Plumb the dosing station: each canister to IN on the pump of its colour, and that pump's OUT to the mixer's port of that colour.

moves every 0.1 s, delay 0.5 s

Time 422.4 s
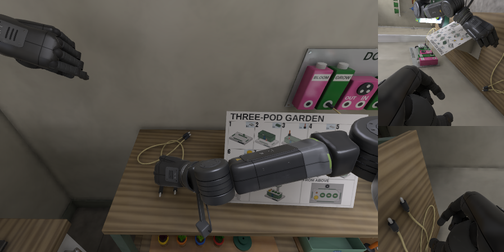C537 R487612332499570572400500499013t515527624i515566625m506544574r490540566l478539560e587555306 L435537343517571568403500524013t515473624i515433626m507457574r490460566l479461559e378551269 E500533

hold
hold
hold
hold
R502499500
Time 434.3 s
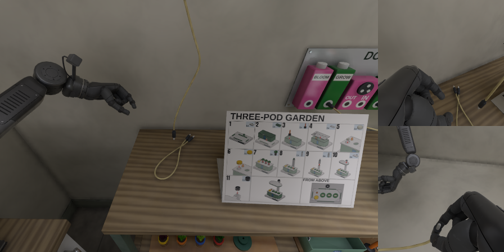C538 R491481345499563578400500499002t517535624i516558625m507545563r490543555l478542550e570496282 L448578373568571481474500404013t515473624i515433626m507457574r490460566l479461559e390562285 E500533

L532519495501499502500
L538523495501498502500t500501500
L543526494501498502500e507506506
L544527494501498502500
Rt498513496i502487495 L543525493501499502500
R501499498 L541524493501499502500
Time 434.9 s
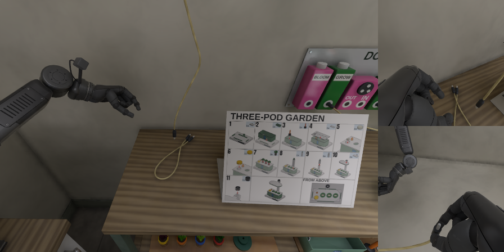C538 R491481345499563578400500499002t517535624i516558625m507545563r490543555l478542550e570496282 L453581372568571482474500403016t515475624i516431625m507457574r490460566l479461559e391563285 E500533

L534518493
L526513494
Rt501514495i502487495 L519507495
Rt502515495i502486495 L514505495
L509502496
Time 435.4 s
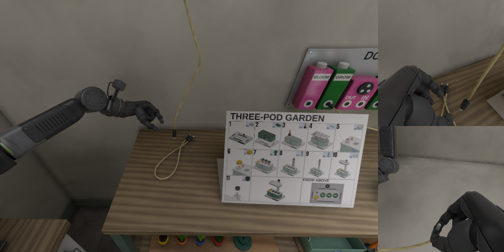C538 R491481345499563578400500499002t515534624i516558625m507545563r490543555l478542550e570496282 L475596370565574485477500403017t515475624i515430625m507457574r490460566l479461559e395568288 E500533

Rt503516495i503485495
Ri503485494
Rt503517494i503484494
Rt502517494i502483493
Rt502518493
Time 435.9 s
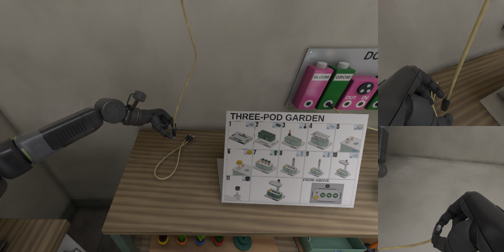C538 R491481345499563578400500499002t514534624i516558625m507545563r490543555l478542550e570496282 L484600369565574485477501403017t515475624i515430625m507457574r490460566l479461559e398569290 E500533

L500499500
Rt502519493i503482493
hold
Rt503520493i504481492
hold
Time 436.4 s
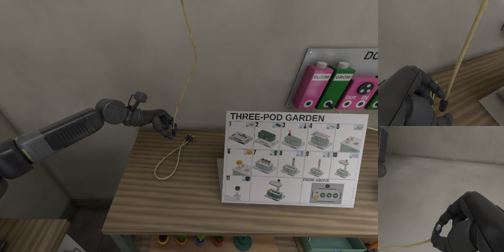C538 R491481345499563578400500499002t515535624i516558625m507545563r490543555l478542550e570496282 L484600368565574485477501403017t515475624i515430625m507457574r490460566l479461559e398569290 E500533

Rt503521492i503480491
Ri500479491
Rt504521491i500479490
Rt504522491i504479491
Rt504522491i501478490
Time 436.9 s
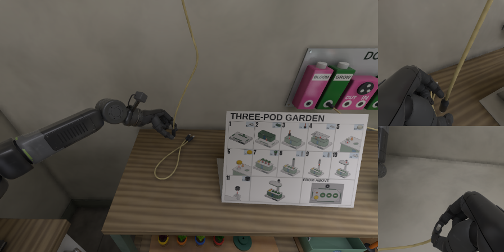C538 R491481345499563578400500499001t515535624i520558625m507545563r490543555l478542550e570496282 L484601369565574485477501403017t515475624i515430625m507457574r490460566l479461559e398569290 E500533

Rt507521492i495478489
Rt511520492i495477488
Rt513521492
Rt513524490i503478490
Rt509520492i501483492
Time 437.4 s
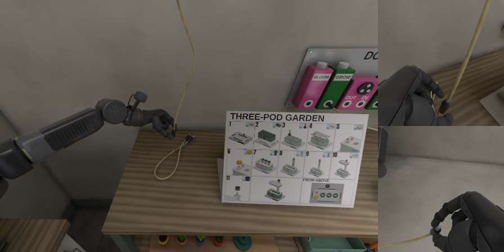C538 R491481345499563578400500499000t510538622i525556625m507545563r490543555l478542550e570496282 L484601369565574485477501403017t515475624i515430625m507457574r490460566l479461559e398569290 E500533

Rt505512496i499490497m500500499
Rt499512496i501491497
Rt496511497
Rt495510497i502489496
hold
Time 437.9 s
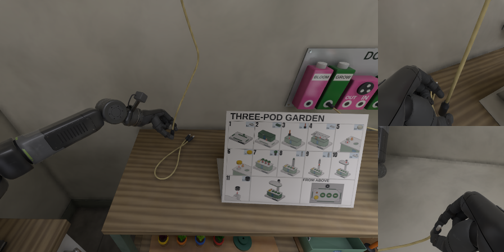C538 R491481345499563578400500499001t521535624i516557625m507545563r490543555l478542550e570496282 L484601369565574485477501403017t515475624i515430625m507457574r490460566l479461559e398569290 E500533

hold
hold
hold
hold
hold
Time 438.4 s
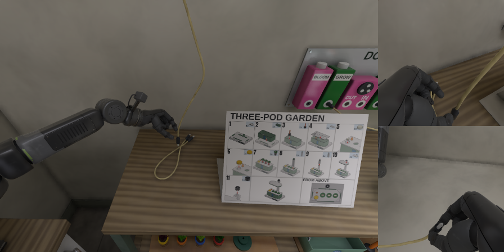C538 R491481345499563578400500499002t520535624i516559625m507545562r490543555l478542550e570496282 L484601369565574485477501403017t515475624i515430625m507457574r490460566l479461559e398569290 E500533

Rt497510497i502488496m500500501
hold
hold
hold
hold
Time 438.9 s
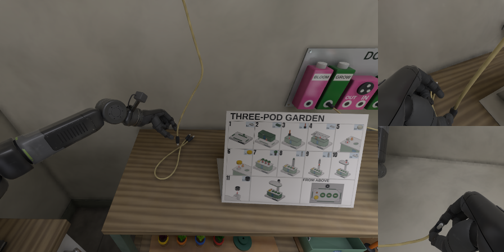C538 R491481345499563578400500499002t520535624i516559625m507545562r490543555l478542550e570496282 L484601369565574485477501403017t515475624i515430625m507457574r490460566l479461559e398569290 E500533

hold
hold
hold
hold
Rt498511496
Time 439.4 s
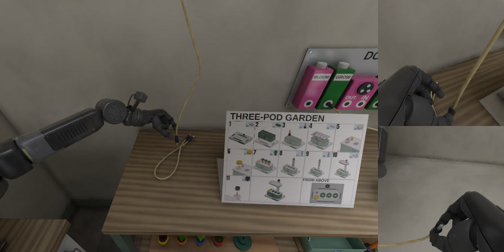C538 R491481345499563578400500499002t518535624i516559625m507545563r490543555l478542550e570496282 L484601369565574485477501403017t515475624i515430625m507457574r490460566l479461559e398569290 E500533

hold
hold
hold
hold
hold
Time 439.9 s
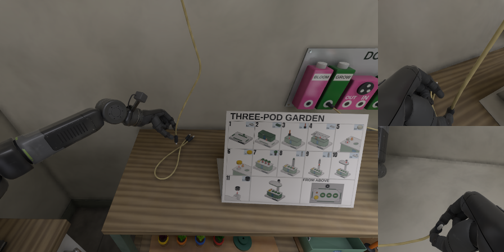C538 R491481345499563578400500499002t517535624i516559625m507545563r490543555l478542550e570496282 L484601369565574485477501403017t515475624i515430625m507457574r490460566l479461559e398569290 E500533

hold
hold
hold
hold
hold
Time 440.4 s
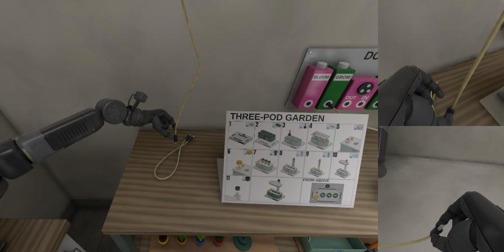C538 R491481345499563578400500499002t515535624i516559625m507545563r490543555l478542550e570496282 L484601369565574485477501403017t515475624i515430625m507457574r490460566l479461559e398569290 E500533

L502500498
L503502497501500500500
L503504495501500499500
L503505494502500499500
L503504495
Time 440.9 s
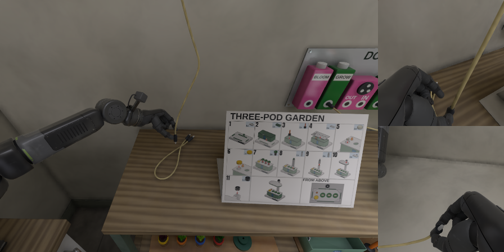C538 R491481345499563578400500499002t515535624i516559625m507545563r490543555l478542550e570496282 L484601369565574485477501403017t515475624i515430625m507457574r490460566l479461559e398569290 E500533

L504503496
hold
L502500498
Le499497500
hold
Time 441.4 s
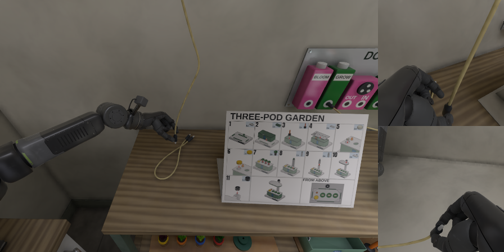C538 R491481345499563578400500499002t515535624i516559625m507545563r490543555l478542550e570496282 L485603367566574487477503403017t515475624i515430625m507457574r490460566l479461559e397571289 E500533

hold
Rt502511497
Lt500495500i500503500
hold
hold
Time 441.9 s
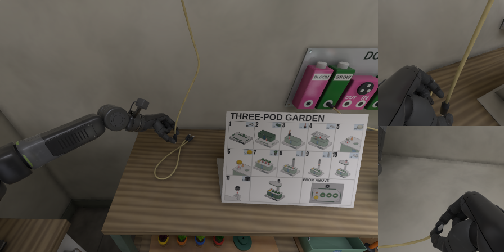C538 R491481345499563578400500499002t515535624i516559625m507545563r490543555l478542550e570496282 L486603367566574487477503403017t515475624i515430625m507457574r490460566l479461559e397570289 E500533

Lt500496500i500503500
Lt500497500
Lt500497500i500503500
Lt500496500i500503500
hold
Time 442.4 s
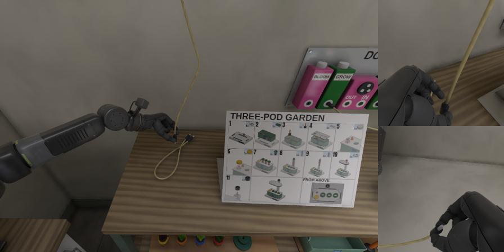C538 R491481344499563578400500499002t515535624i516559625m507545563r490543555l478542550e570496282 L486603367566574487477503403011t515471624i516433625m507457574r490460566l479461559e397570289 E500533

Lt500496500i500503500
Lt500496500i500503500
Li500503500
Lt500495498i500504498r500500499
Lt501485494i502515495m500500497r500500497l500500498
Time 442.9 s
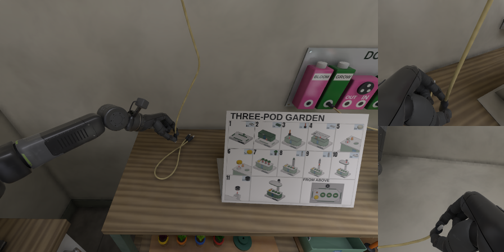C538 R491481345499563578400500499002t515535624i516559625m507545563r490543555l478542550e570496282 L486603367566574487477503403005t516466624i516436625m507457574r490460566l479461559e397570289 E500533

Lt502476489i504524490
Lt503475488i505525489m500500497r500500497l501500497
Lt503475489i505525489m500500497r500500497
Lm500500497r500500497l501499498
Lm500500497r500500497l500500498
Lm500500497r500500497l500500498
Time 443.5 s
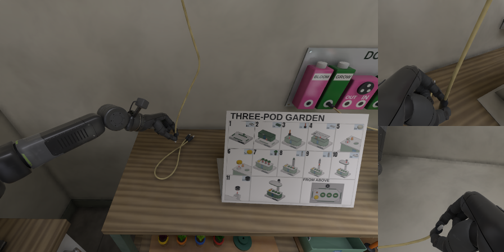C538 R491481345499563578400500499002t515535624i516559625m507545563r490543555l478542550e570496282 L486603367566574487477503403000t515463624i515439625m507457573r490460565l479461558e397570289 E500533

hold
Lm500500497r500499497l500499498
hold
R502504498 L501496499m500500497l500499498
R504512496e513502500 L500490499501500500500
R507523495e523506501 L495484498504502502500m500499498r500499499l500499499
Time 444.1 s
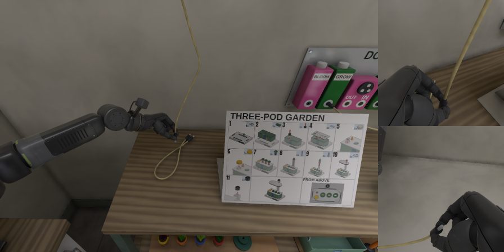C538 R491481345499563578400500499002t515535624i516559625m507545563r490543555l478542550e570496282 L486603367566574487477503403000t515462623i515439625m507457567r490460559l479460553e397570289 E500533

R510532493e530510501 L488483497507505506500
R511543493e534516503 L481483497510508509500
R512551492e536518502 L476482497512510510500t503476489m499499499r499499499
R513554491t502514495i503485494e535519501 L474481497513511510500
R514556490t502516494i503482493e533520500 L473481496513511511500
R513555490t502519493i503479491e529520500 L474481495513511511500
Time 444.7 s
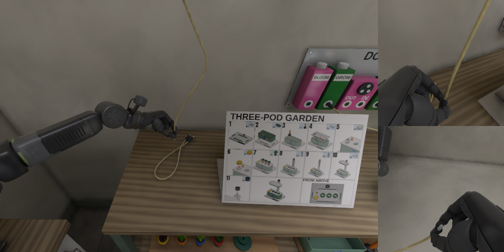C537 R492490343499562578400500499002t515535624i516559625m507545563r490543555l478542550e578498282 L483599366563577488474506404000t515462623i516439625m507456563r490459557l478459551e396568289 E500533

R513556490500500500500t503522492i504477490e527520500 L474480496514511512500
R512557490t503524490i505475488e524520500 L474481496514511512500
R510557490t503525489i505474487e520520501 L475481496514511511500
R507558490e516520503 L477482495513511511500
R505557490e511520506 L480480495514511511500
